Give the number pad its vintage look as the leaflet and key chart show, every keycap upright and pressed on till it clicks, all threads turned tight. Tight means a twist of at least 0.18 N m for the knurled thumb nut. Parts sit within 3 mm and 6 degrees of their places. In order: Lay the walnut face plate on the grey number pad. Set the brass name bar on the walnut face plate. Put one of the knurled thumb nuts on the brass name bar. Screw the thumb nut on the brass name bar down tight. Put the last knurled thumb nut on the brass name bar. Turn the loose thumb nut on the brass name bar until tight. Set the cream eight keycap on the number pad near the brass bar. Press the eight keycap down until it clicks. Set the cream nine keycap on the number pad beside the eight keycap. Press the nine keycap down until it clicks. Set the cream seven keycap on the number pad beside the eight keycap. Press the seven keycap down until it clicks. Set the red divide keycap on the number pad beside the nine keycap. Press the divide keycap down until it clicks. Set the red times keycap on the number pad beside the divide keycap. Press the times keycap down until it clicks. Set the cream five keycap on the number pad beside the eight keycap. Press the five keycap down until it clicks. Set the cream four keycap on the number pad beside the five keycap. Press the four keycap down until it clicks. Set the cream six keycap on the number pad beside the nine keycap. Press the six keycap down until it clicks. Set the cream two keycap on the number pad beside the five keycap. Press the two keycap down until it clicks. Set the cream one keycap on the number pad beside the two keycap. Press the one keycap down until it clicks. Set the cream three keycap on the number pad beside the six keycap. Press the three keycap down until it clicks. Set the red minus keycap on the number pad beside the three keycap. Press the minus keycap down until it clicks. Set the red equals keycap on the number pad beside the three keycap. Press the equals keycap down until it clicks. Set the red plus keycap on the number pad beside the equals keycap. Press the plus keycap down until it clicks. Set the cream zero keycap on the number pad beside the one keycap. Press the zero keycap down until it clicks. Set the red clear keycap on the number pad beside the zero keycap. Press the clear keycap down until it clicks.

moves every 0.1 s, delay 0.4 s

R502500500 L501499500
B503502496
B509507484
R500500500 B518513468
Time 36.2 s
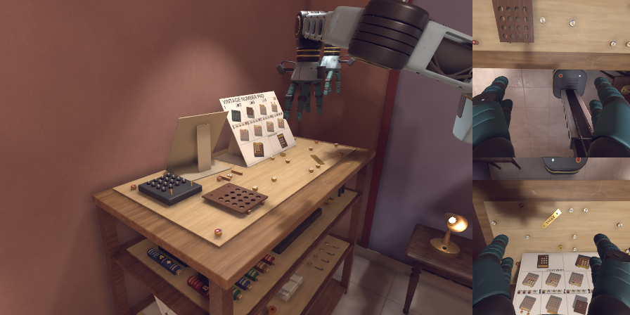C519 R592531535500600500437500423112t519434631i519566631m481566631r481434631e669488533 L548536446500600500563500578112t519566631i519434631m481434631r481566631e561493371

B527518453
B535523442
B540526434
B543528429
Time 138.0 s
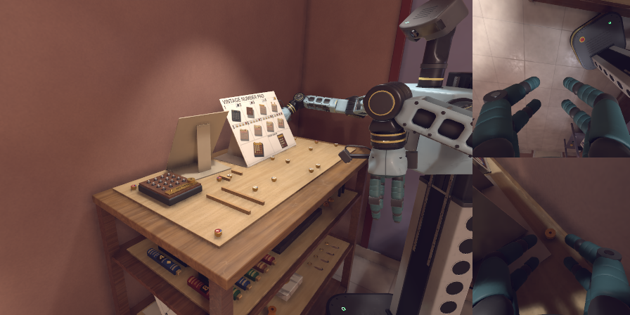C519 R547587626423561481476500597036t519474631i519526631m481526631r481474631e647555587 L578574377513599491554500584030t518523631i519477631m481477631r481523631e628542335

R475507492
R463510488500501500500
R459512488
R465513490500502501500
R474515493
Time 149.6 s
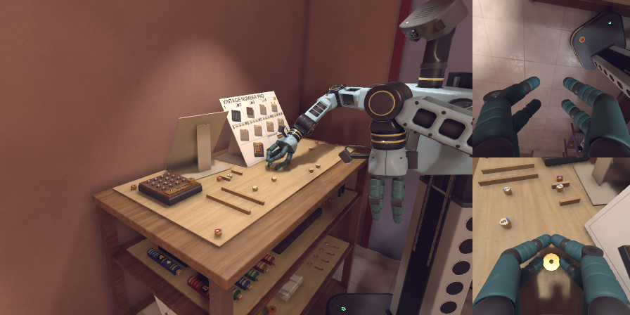C519 R536597510435561454442499582000t519494630i519507631m481519631r481481631e623541587 L578574377513599491554500584030t518523631i519477631m481477631r481523631e628542335

hold
hold
hold
hold
hold
hold
hold
hold
hold
Ri500497498
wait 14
Rt500495500i500504500m500499499r500501499
Rt500482501i500516501m500507500r500493500
Rt500478501i500525501m500512500r500488500
Rt500479500m500512500r500487500
R501499500r500492500
Rm500504500
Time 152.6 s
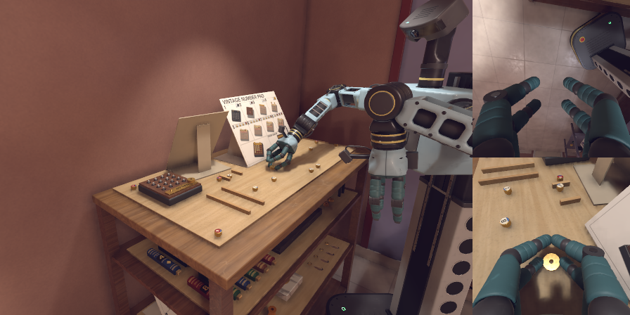C519 R536597509435561454442499582000t519493630i519507630m481519631r481481631e623541587 L578574377513599492554500584030t518523631i519477631m481477631r481523631e628542335

hold
hold
hold
R501499500
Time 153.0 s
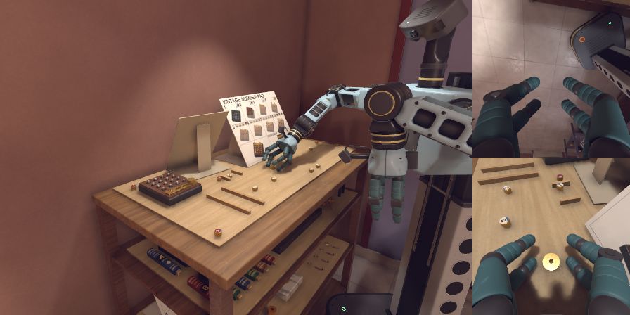C519 R536598509435561454442500582044t519470631i519530631m481531631r481469631e623541587 L578574377513599491554500584030t518523631i519477631m481477631r481523631e628542335

R501498500
R501496500
R501489500
R501482500
R501474500
R501471500
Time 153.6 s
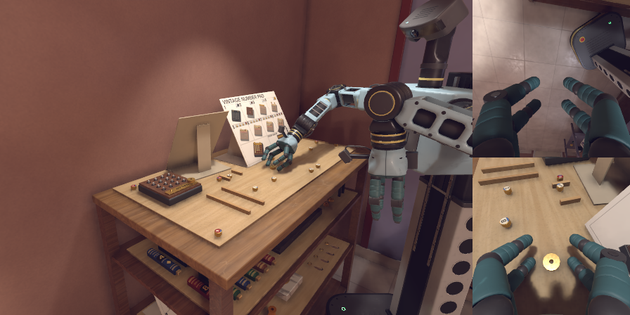C519 R536597509435561454442500582048t519468631i519532631m481532631r481469631e623541587 L578574377513599491554500584030t518523631i519477631m481477631r481523631e628542335

R501478500
hold
hold
R501498500
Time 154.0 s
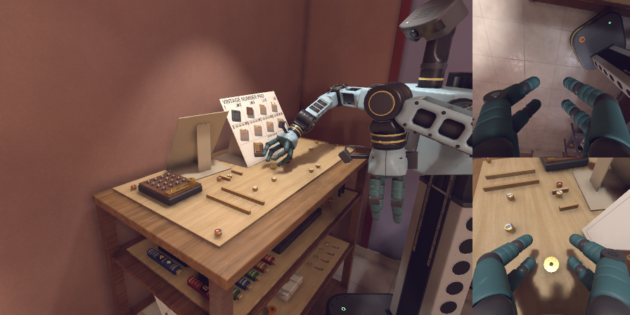C519 R536591509435561454442500582048t519468631i519532631m481532631r481469631e624540588 L578574377513599491554500584030t518523631i519477631m481477631r481523631e628542335

R501499500
hold
hold
hold
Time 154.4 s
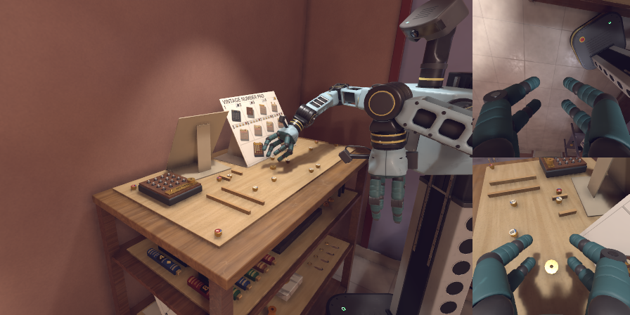C519 R536587509435561454442500582048t519468631i519532631m481532631r481469631e625540588 L578574377513599492554500584030t518523631i519477631m481477631r481523631e628542335

R500500501
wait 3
L501499500
R501495500e499492500 L501495500e499497500
R501487500e499484500 L501487500e499488500
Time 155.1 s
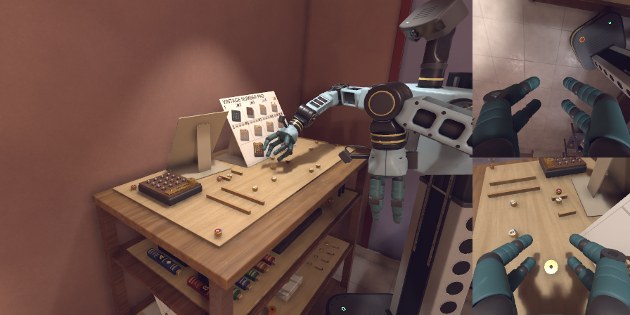C519 R536587510435561454442500582048t519468631i519532631m481532631r481469631e625540588 L578574377513599491554500584030t518523631i519477631m481477631r481523631e628542335

R501477500e499476500 L501478500e499479500
R502470501e500472500 L502470500e498476500
R502466501e500472500 L502466500e498473500
R501469501e500473500 L501469500e498474500
R501472500e499475500 L501473500e499475500
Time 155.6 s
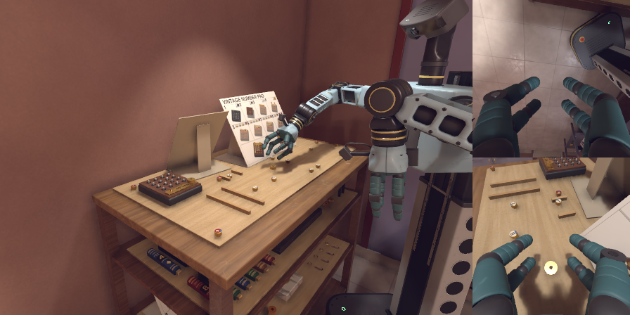C519 R536585510435561454442500582048t519468631i519532631m481532631r481469631e625538588 L578572377513599492554500584030t518523631i519477631m481477631r481523631e628541335

R501477500e498476500 L501477500e499478500
R501484500e497478499 L501484500e502478500
R501491500e498485499
Re498492500
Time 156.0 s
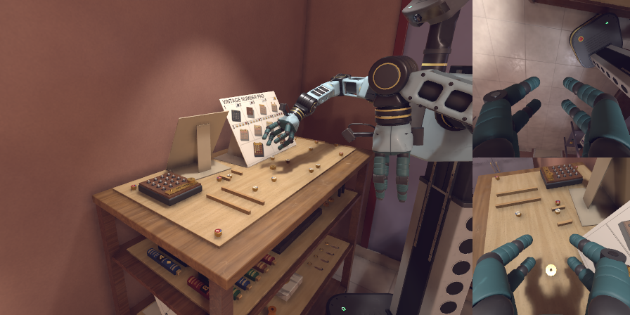C519 R536575510435561454442500582048t519468631i519532631m481532631r481469631e626529588 L578562377513599491554500584030t518523631i519477631m481477631r481523631e627532335

hold
hold
hold
B500501497
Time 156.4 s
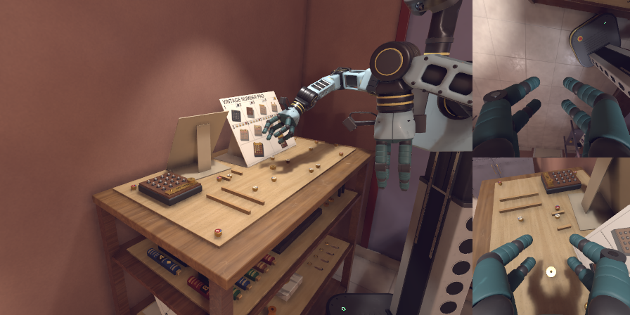C519 R536570510435561454442500582048t519468631i519532631m481532631r481469631e625522588 L578557377513599492554500584030t518523631i519477631m481477631r481523631e628525335

B501503490
B501506480
B502509469
B503512459
B504515450
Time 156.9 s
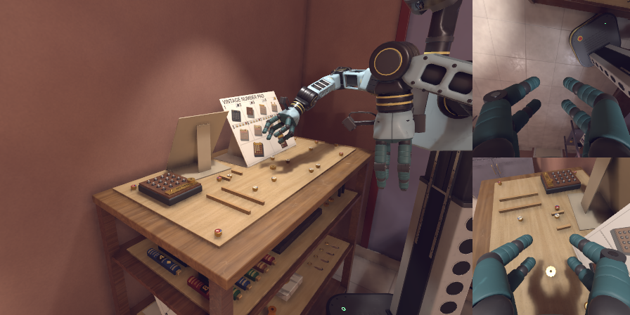C519 R536570510435561454442500582048t519468631i519532631m481532631r481469631e626521588 L578557377513599491554500584030t518523631i519477631m481477631r481523631e628524335

B505517442
B505519435
B506521429
B506522424
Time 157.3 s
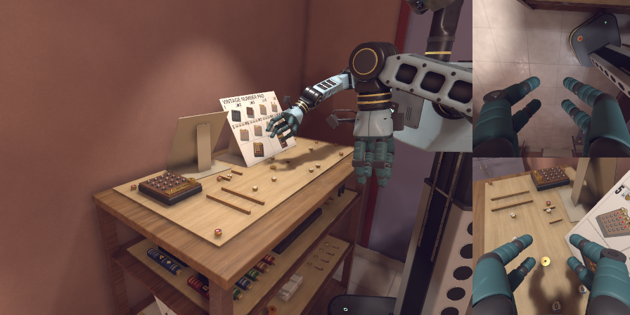C519 R541570518430561461451500587048t519468631i519532631m481532631r481469631e635521587 L569557381512599490563500578030t518523631i519477631m481477631r481523631e616524334

B506523421
B506524419
B507524418
B507523419
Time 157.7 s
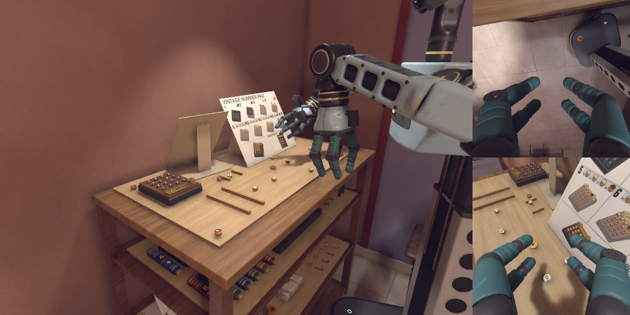C519 R552570531424561476469500595048t519468631i519532631m481532631r481469631e657521580 L552557392510599488577500564030t518523631i519477631m481477631r481523631e590524336

B507523421
B506522425
B506520430
B505518436
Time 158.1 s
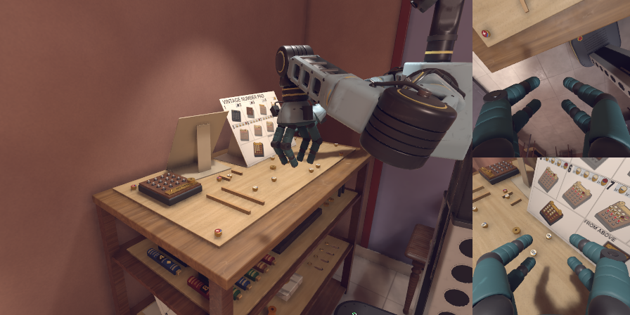C519 R568570544421561495493500600048t519468631i519532631m481532631r481469631e682521567 L535557409507599486590500544030t518523631i519477631m481477631r481523631e559524346

L502499500 B504517443
B503515451
B503512461
B503509470
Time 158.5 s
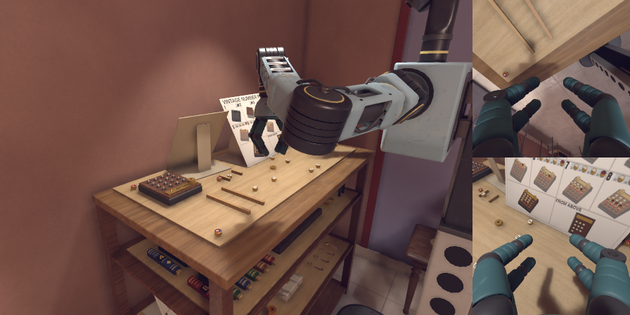C519 R585570553421561512515500599048t519468631i519532631m481532631r481469631e702521550 L523557427503599485597500523030t518523631i519477631m481477631r481523631e533524361

B502505480
B500502491
hold
hold
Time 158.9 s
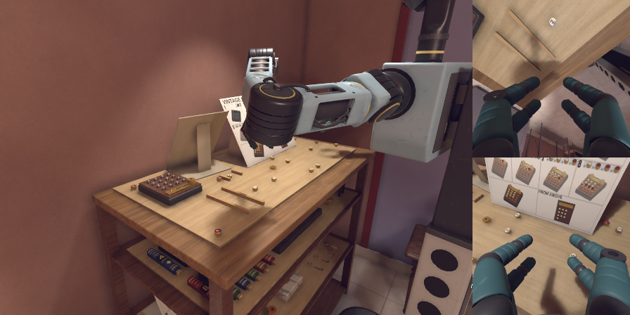C519 R597570555424561523528500596048t519468631i519532631m481532631r481469631e713521535 L518557440501599485600500510030t518523631i519477631m481477631r481523631e517524374

hold
hold
hold
hold
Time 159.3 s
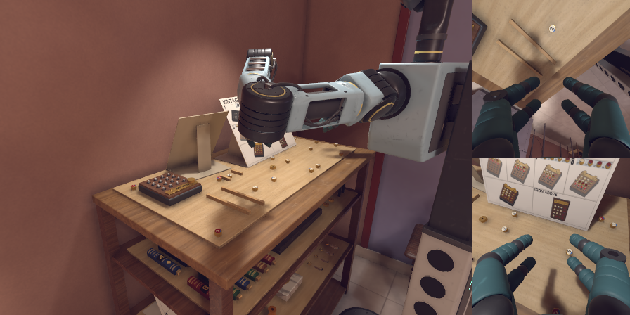C519 R599570556424561525531500595048t519468631i519532631m481532631r481469631e715521532 L518557443501599485600500507030t518523631i519477631m481477631r481523631e514524378

hold
L505505510500498500500t500504500i500496500m500496500r500504500e494507511
L509511523500497500500t500509500i500491500m500491500r500509500e489514527
L514519542501494500500e484521546
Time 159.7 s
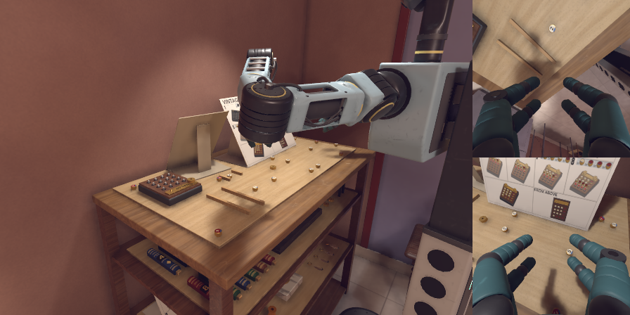C519 R599570556424561525531500595048t519468631i519532631m481532631r481469631e715521532 L518557443501599485600500507030t518523631i519477631m481477631r481523631e514524378

L519525556501493500500e483521558
L523529566501492500500e485517566
L526530570501491501500e489508570
L527531572501491501500e494499571
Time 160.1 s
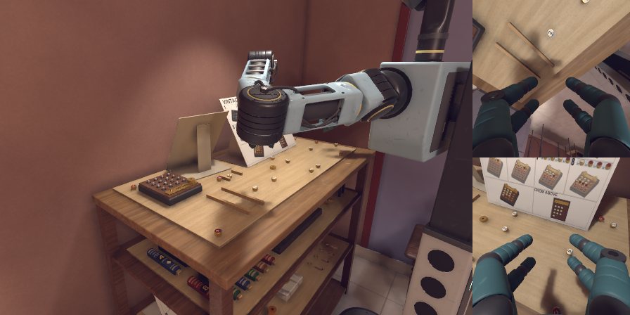C519 R599570556424561525531499595048t519468631i519532631m481532631r481469631e715521532 L519559447502599485600500510040t518529631i519472631m481472631r481528631e513526381

L527532572501491501500e499495569
L525533572502491501500e506500569
L525534571502491501500e513507568
L523536567503492501500
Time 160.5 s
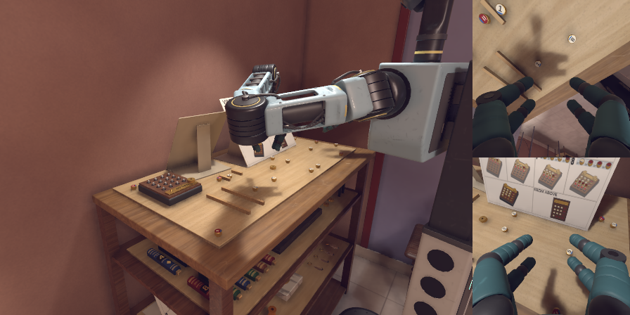C519 R599570556424561525531500595048t519468631i519532631m481532631r481469631e715521532 L526568468503599485598500519048t518532631i519468631m481469631r481532631e508532401

L521537559502493500500
L516535542502495500500
L511530526502497500500
L505520512
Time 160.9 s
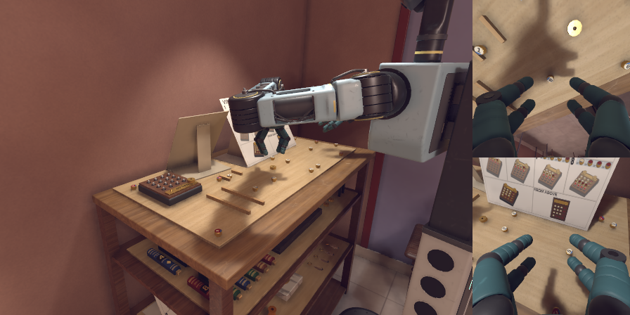C519 R599570556424561525531500595048t519468631i519532631m481532631r481469631e715521532 L534579492504599485596501529048t518532631i519468631m481468631r481532631e509532425

hold
hold
hold
hold
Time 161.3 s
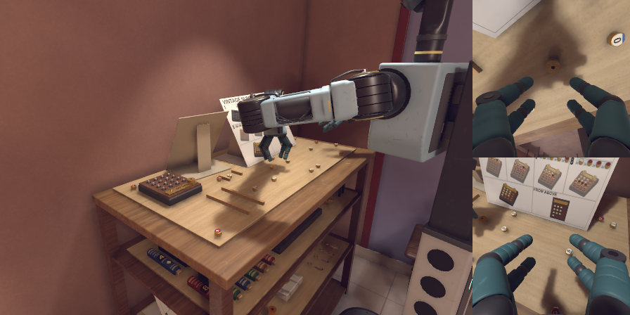C519 R599570556424561525531500595048t519468631i519532631m481532631r481469631e715521532 L539590506504599486594501534048t518532631i519468631m481468631r481532631e515537439

hold
hold
hold
L500500498
hold
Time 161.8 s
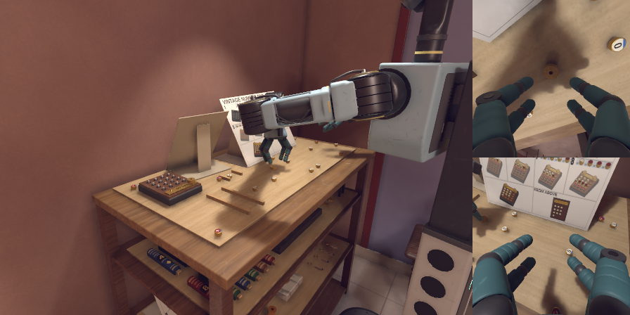C519 R599570556424561525531500595048t519468631i519532631m481532631r481469631e715521532 L539592506504599487594500534048t518532631i519468631m481468631r481532631e516538440

hold
L499509498t500495500i500505500m500505500r500495500
L499518497500499499500
L499523497m500505500
L500521498t500495500i500505500m500505500r500495500
L500514498t500495500i500505500m500505500r500495500
L500508498t500495500i500505500m500505500r500495500
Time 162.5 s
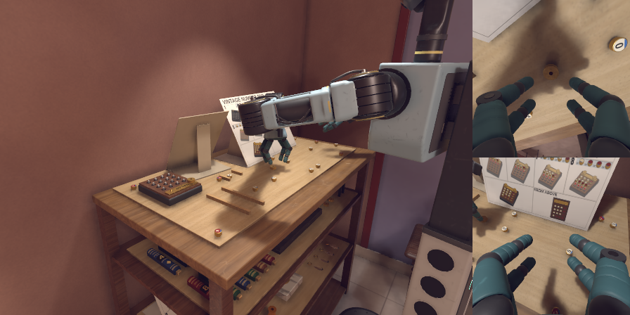C519 R599570556424561525531500595048t519468631i519532631m481532631r481469631e715521532 L539593506504599487594500534044t518530631i519470631m481470631r481530631e515538440

Lt500495500i500505500m500505500r500495500
L500501499t500495500i500505500m500505500r500495500
Lt500495500i500505500m500505500r500495500
Lt500495500i500505500m500505500r500495500
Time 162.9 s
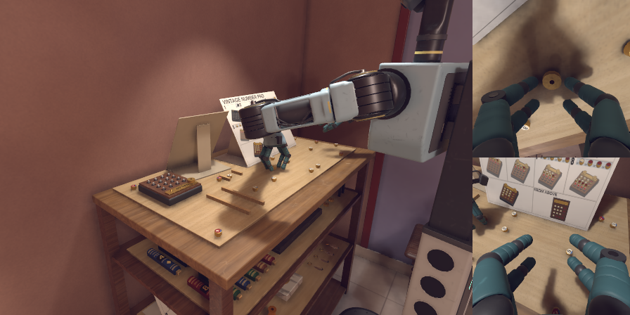C519 R599570556424561525531500595048t519468631i519532631m481532631r481469631e715521532 L539600506505599487594500535032t518524631i519475631m481476631r481525631e516541439

Lt500495500i500505500m500505500r500495500
Lt500501500i500501500m500505500r500495500
Lm500505500r500495500
Lm500505500r500495500
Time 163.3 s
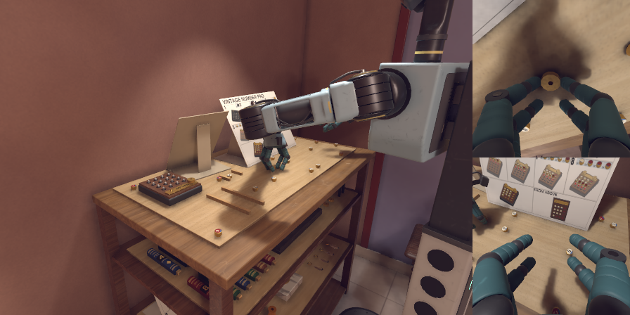C519 R599570556424561525531500595048t519468631i519532631m481532631r481469631e715521532 L539600506505599487594500535024t518519631i519479631m481481631r481519631e516541439

Lm500505500r500495500
Lm500505500r500495500
Lm500505500r500495500
Lm500505500r500495500
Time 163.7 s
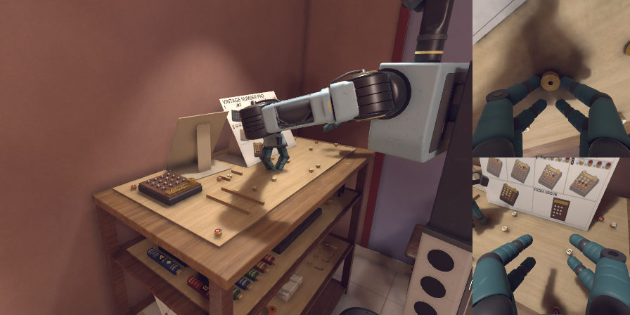C519 R599570556424561525531500595048t519468631i519532631m481532631r481469631e715521532 L539600506505599487594500535024t518519631i519479632m481487631r481514631e516541439

Lm500505500r500495500
Lt500496499i500507498m500504498r500496498
Lt500491497i500514495m500512494r500489494
Lt500486495i500521492m500518490r500482490
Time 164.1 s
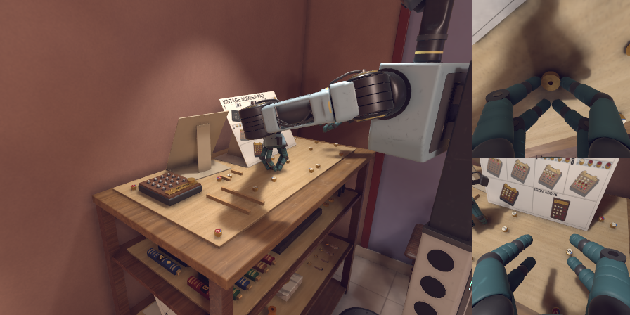C519 R599570556424561525531500595048t519468631i519532631m481532631r481469631e715521532 L539600506505599487594500535024t518519631i519479631m481491631r481509631e516541439

Li500521492m500518490r500482490
Lt500490496i500518494m500515492r500485492
L501497499t500494499i500512497m500509496r500491496
L500494498t500495499i500509498m500507497r500493497
L497485496500495501500i500510497
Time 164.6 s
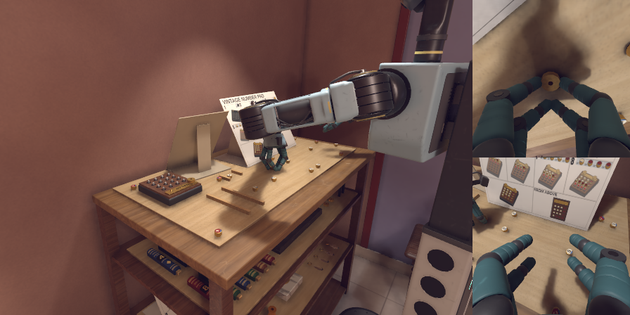C519 R599570556424561525531500595048t519468631i519532631m481532631r481469631e715521532 L539600506505599487594500535020t518517630i519481631m481495631r481506630e516541439

L492477493500488502500
L483471486500473505500
L474470480499458507500
L467474475499447509500m500509496r500492496
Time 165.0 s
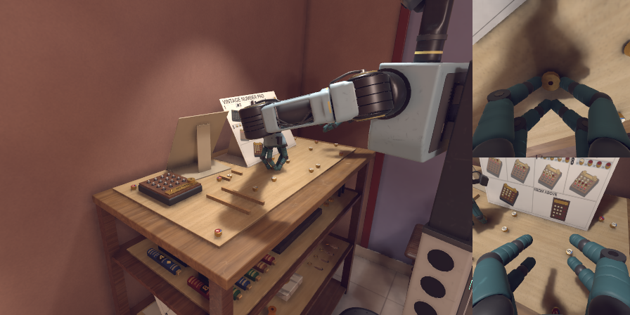C519 R599570556424561525531500595048t519468631i519532631m481532631r481469631e715521532 L539599506505599487594500535021t518518631i519481631m481494631r481506631e516541439

L463480472499441509500t500492497i500513496m500511495r500490495
L461485471499439509500t500491497i500515495m500512494r500488494
L461489471499438509500t500490496i500517494m500514492r500486493
L461492470499438509500t500489496i500519493m500516491r500484492
